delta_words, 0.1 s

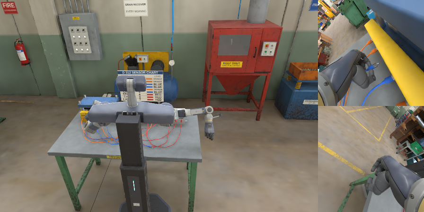R 396 1154 1399, 3 100 0, -6 0 -100, 9, tips 17 30 107, 18 64 108, 6 44 74, -10 40 66, -22 39 59. L -699 1187 1737, 7 100 2, 99 -7 -8, 1, tips 18 -35 106, 19 -58 106, 7 -45 63, -10 -43 56, -22 -41 51. Base. Camera 1232, -2 51 86, 100 3 0

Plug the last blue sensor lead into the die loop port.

R right 0t500501499i499499500m500500500r500500500l500500500 L right 1 down 2 away 14 tipaway 0 close 1t503483491i504517488m500500500r500500500l501501501 B500500500
